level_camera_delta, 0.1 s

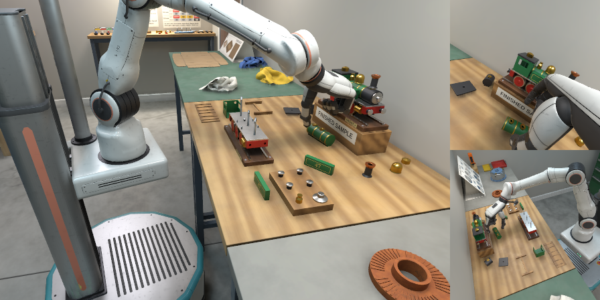R 299 332 823, 10 95 30, 90 -21 38, 52, tips 21 18 177, 22 120 178, 9 62 106, -14 57 94, -30 56 85. Base. Camera 1260, 0 48 88, 100 -1 0

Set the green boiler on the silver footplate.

R501512501501500500488t500509500i499490500m500500501r500500499l500500500
